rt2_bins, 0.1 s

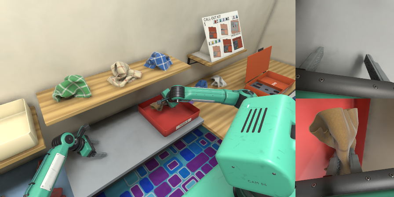R 679 -287 933, 63 -13 -76, 77 15 62, 19. L 645 183 867, 0 -66 -75, -100 -2 1, 90. Base. Camera 65 281 1605, 64 -46 -61, -59 -81 -1

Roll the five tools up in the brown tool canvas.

0 134 128 128 130 119 124 227 128 128 128 128 128 128 47 128 128 128
